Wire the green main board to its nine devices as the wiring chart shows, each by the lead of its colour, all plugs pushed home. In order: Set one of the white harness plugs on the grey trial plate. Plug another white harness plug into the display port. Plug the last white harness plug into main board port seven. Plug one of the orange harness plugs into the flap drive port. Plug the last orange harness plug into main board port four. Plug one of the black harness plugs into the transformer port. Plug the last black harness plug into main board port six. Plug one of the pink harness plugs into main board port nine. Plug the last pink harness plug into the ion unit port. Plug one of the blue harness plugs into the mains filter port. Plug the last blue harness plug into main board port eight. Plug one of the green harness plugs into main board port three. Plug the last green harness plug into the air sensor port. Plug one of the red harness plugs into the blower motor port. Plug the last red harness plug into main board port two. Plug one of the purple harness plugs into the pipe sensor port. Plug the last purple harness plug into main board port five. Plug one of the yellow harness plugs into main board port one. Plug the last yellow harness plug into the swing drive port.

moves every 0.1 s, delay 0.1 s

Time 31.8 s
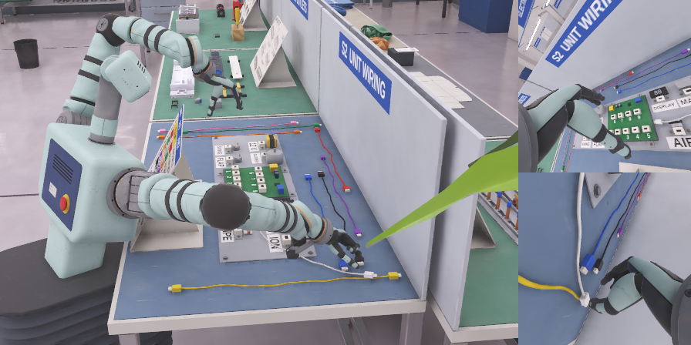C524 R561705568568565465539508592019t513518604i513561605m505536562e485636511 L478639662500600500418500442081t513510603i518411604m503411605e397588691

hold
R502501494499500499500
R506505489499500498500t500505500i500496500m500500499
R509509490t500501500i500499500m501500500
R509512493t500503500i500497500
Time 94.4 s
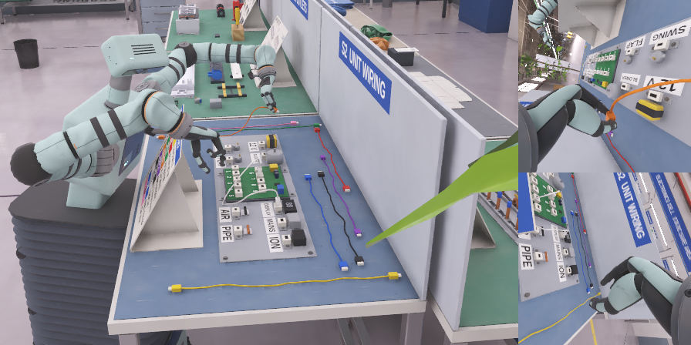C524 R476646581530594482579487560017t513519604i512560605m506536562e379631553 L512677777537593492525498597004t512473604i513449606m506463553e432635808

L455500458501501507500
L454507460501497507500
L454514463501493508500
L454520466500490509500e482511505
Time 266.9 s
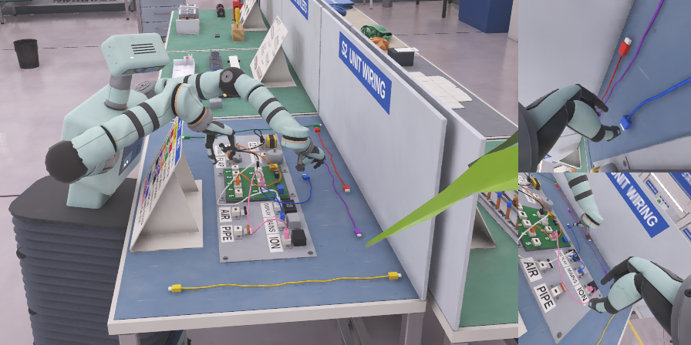C524 R479651604504600501590496543019t513517605i513561605m505536562e398629553 L541701699478583552408500460020t513483605i513438605m505463563e480634717

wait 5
L499499502
hold
hold
hold
L497506505500506500500
L495514508500511500500
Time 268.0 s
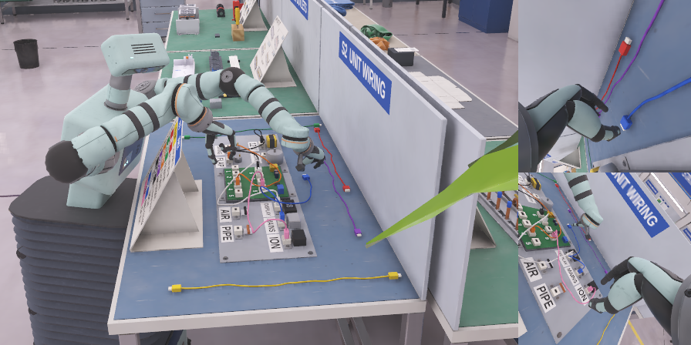C524 R479651604504600501590496543019t513517605i513561605m505536562e398629553 L541701699478583551408500460020t513483605i513438605m505463563e480634717

L494517509500508500500
L496517509
L497514507
L497509506
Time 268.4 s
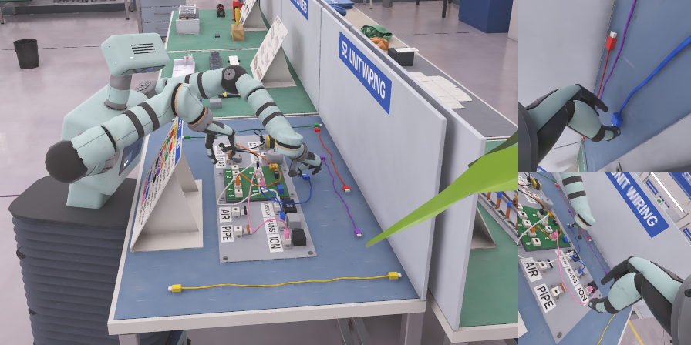C524 R479651604504600501590496543019t513517605i513561605m505536562e398629553 L540709703483583554405500470020t513483605i513438605m505463563e482634722

L498504504
hold
hold
Lt501500500
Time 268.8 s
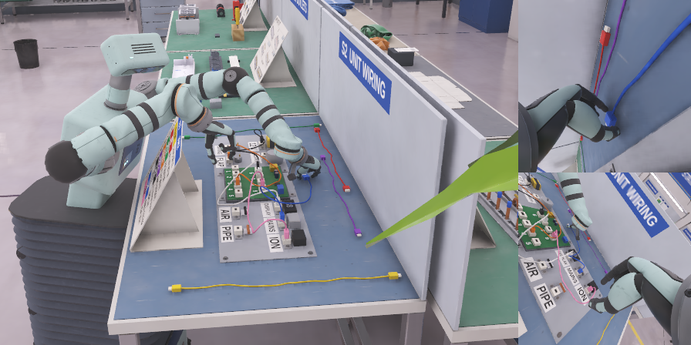C524 R479651604504600502590496543019t513517605i513561605m505536562e398629553 L539711704483583554405500470020t512483604i512438605m505463563e482635723

Lt501497500i500503500
Lt501495500i500505500
hold
Lt501494500i501506500
Lt501494500i501507500
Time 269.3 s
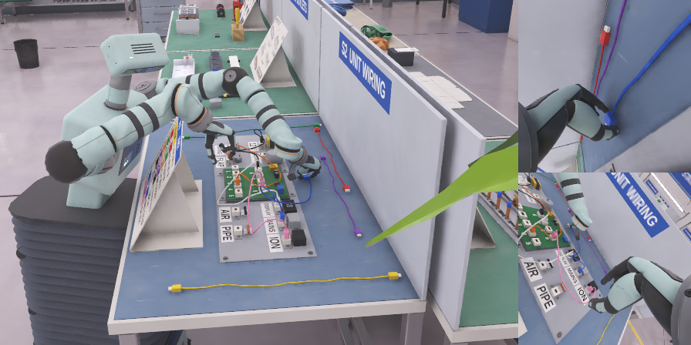C524 R479651604504600502590496543019t513517605i513561605m505536562e398629553 L539711704483583554405500470016t512481605i512440606m505463563e482635723

hold
Lt501495500i501508500
Lt501494500i501509499
Li501510499
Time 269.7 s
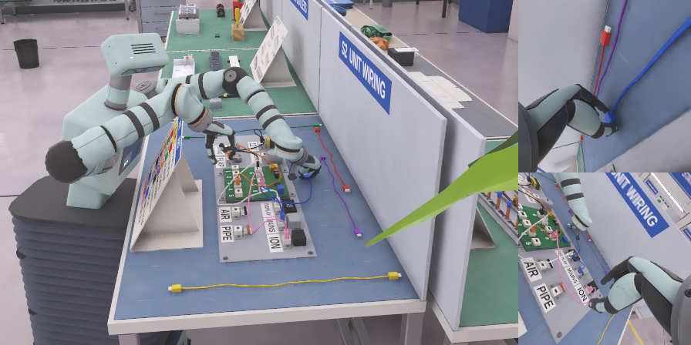C524 R479651604504600502590496543019t513517605i513561605m505536562e398629553 L540711704484583554405500470011t512476605i512443606m505463563e482635723

Lt500494500i501511499
Lt501494498i502509497m500500499
Lt501489496i502514495m500500497
Lt502485494i503518493
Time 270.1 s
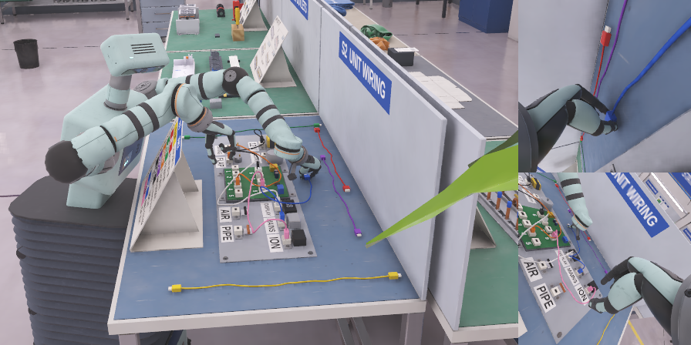C524 R479651604504600502590496543019t513517605i513561605m505536562e398629553 L539711704484583554405500470007t512474605i512446607m505463562e482635723

Lm500500497
Lm500500497
hold
hold
L497485501499498500500m500500497
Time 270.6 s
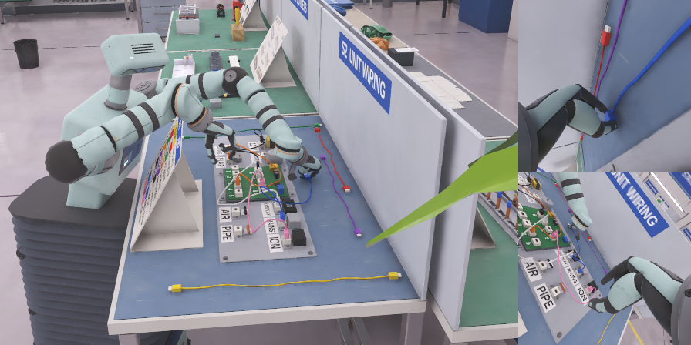C524 R479651604504600502590496543019t513517605i513561605m505536562e398629553 L540711704484583554405501470006t513473604i512446606m505463558e482635723

L496467501498494499500
L494451500495486495500t501487496i503516495
L491442499493478491500t501486496i503517495m500500498
L486443496491473488500m500500498
